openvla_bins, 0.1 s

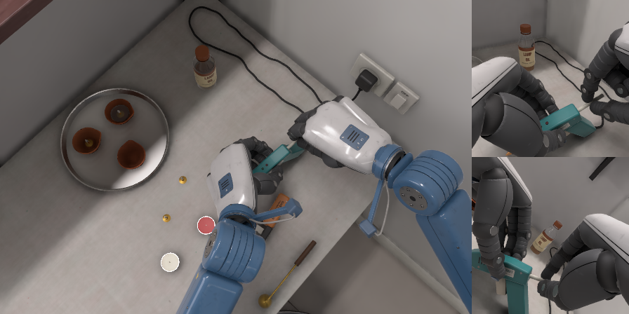R 133 -38 880, -29 -5 95, -71 -66 -25, 0, tips 23 56 176, 25 77 178, 9 62 91, -14 58 81, -31 59 73. L 72 12 902, 52 -11 85, 53 82 -22, 20, tips 23 -44 176, 29 -87 177, 6 -85 177, -18 -82 173, -39 -85 155. Camera 953, 0 -27 -96

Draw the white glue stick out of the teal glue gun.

130 126 127 128 128 128 0 128 128 128 128 128 128 128 130 127 128 129 127 128 128 128 128 128 128 128 128 128 9 128 127 127 128 128 128 128 128 128 128 128 128 128 128 128
